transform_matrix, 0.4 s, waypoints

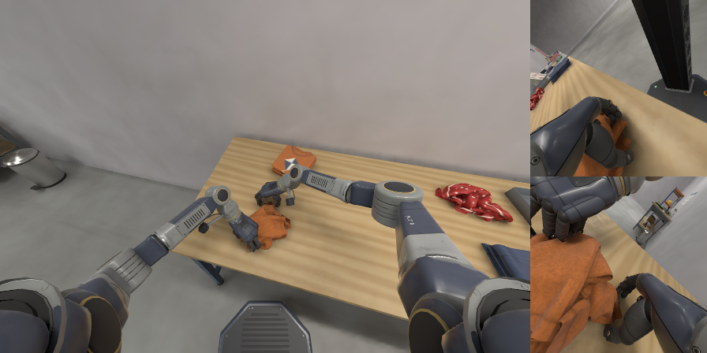R 551 -17 840, 0 0 -100, 16 99 0, 62, tips 15 9 124, 24 86 125, 6 86 125, -10 40 66, -22 39 59. L 376 74 838, 0 0 -100, 58 82 0, 62, tips 15 -8 125, 23 -85 125, 6 -85 125, -10 -40 66, -21 -39 60. Base. Head 0 49. Camera 113 0 1533, 66 0 -75, 0 -100 0
right matrix: -0.987 0.163 0.004 0.551 0.163 0.987 0.000 -0.017 -0.004 0.001 -1.000 0.840; gripper: 0.062; thumb: 0.015 0.009 0.124; index: 0.024 0.086 0.125; middle: 0.006 0.086 0.125; ring: -0.010 0.040 0.066; little: -0.022 0.039 0.059
left matrix: -0.816 0.578 -0.001 0.376 0.578 0.816 -0.002 0.074 0.000 -0.002 -1.000 0.838; gripper: 0.062; thumb: 0.015 -0.008 0.125; index: 0.023 -0.085 0.125; middle: 0.006 -0.085 0.125; ring: -0.010 -0.040 0.066; little: -0.021 -0.039 0.060
base: 0.000 0.000 0.000
head: -0.001 0.851

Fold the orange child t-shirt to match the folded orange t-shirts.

right gripper: 0.047; thumb: 0.015 0.016 0.124; index: 0.024 0.077 0.125; middle: 0.006 0.077 0.125; ring: -0.010 0.041 0.066; little: -0.021 0.039 0.060
left gripper: 0.047; thumb: 0.015 -0.016 0.125; index: 0.023 -0.076 0.125; middle: 0.006 -0.076 0.125; ring: -0.010 -0.040 0.067
head: 0.002 0.851
